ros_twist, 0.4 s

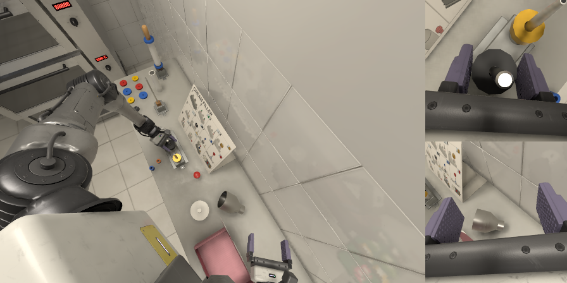R 251 -155 394, 77 54 -35, 57 -82 0, 94. L 266 434 126, 18 -66 -73, -97 -26 0, 55. Base. Head 45 69. Camera 200 39 1010, 26 26 -93, 71 -71 0

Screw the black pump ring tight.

right_twist: {linear: {x: 0.000, y: 0.000, z: 0.000}, angular: {x: 0.00, y: 0.00, z: 0.00}}
right_gripper: {position: 0.094}
left_twist: {linear: {x: 0.000, y: 0.003, z: -0.002}, angular: {x: 0.00, y: 0.00, z: 0.02}}
left_gripper: {position: 0.070}
cmd_vel: {linear: {x: 0.000, y: 0.000}, angular: {z: 0.000}}
head: {pan: 0.00, tilt: 0.00}
